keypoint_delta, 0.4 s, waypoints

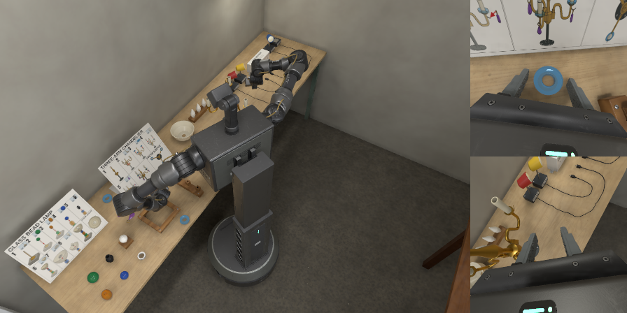R 63 1424 1644, -8 77 63, 99 1 11, 46. L -565 1732 1045, -42 68 59, 81 0 58, 76. Base. Camera 1752, -3 80 59, 100 4 0

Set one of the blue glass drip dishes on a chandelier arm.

R500500500 L498503503497501497505501503
